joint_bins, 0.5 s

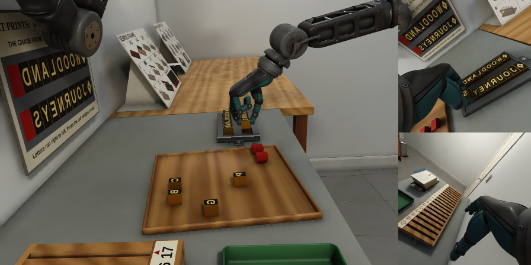R joints 16 20 6 118 21 -97 4, 531 -331 1217, 0 0 -100, 100 0 0, 96, tips 15 -12 123, 21 106 124, 4 106 125, -13 107 122. L joints -9 43 -75 124 10 -44 -15, 57 11 927, 0 0 -100, -1 100 0, 8, tips 15 -31 124, 16 -64 125, 6 -45 63, -10 -42 56. Torso joints 677. Camera 894 -45 1213, -93 -8 -35, -5 100 -8

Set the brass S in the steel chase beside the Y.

128 128 128 128 128 128 128 255 128 128 128 128 128 128 128 128 128 128 128 128 127 129 128 126 128 131 128 0 128 128 128 128 128 128 128 128 128 128 128 128 128
